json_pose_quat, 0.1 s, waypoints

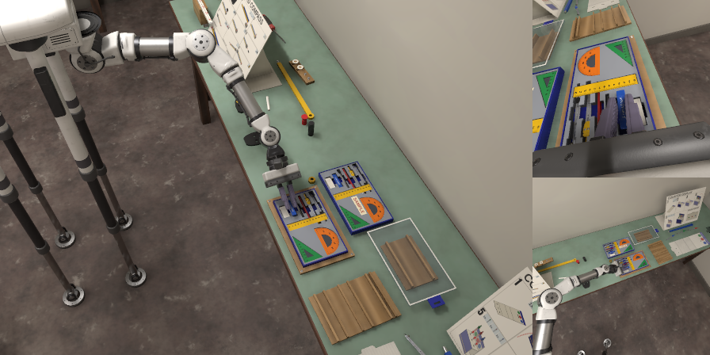R 709 -576 824, 1 -82 -58, -100 -1 0, 13. Base. Camera 317 -1481 2186, 20 59 -78, 94 -34 -1
{"arm": {"position": [0.709, -0.576, 0.824], "rotation": [0.322, 0.631, -0.625, 0.328], "gripper": 0.013}, "base": [0.000, 0.000, 0.000]}

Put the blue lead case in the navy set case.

{"arm": {"position": [0.716, -0.571, 0.811], "gripper": 0.009}}
